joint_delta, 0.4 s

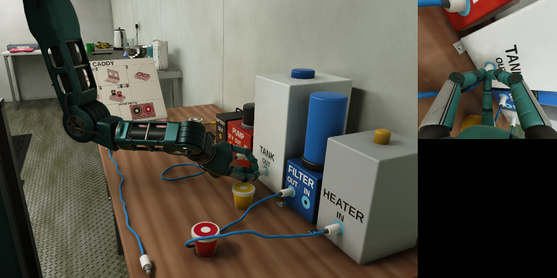R joints 36 4 89 46 -83 -2, 534 -144 55, 91 -4 -42, 23 -79 57, 3, tips 0 -10 152, 5 3 150, -12 7 153. Torso joints 716. Base. Camera 120 -869 450, 34 87 -35, 93 -37 0

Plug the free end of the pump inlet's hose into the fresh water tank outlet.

R501498503499497502515t500492501i511506502m495502499 B500500500
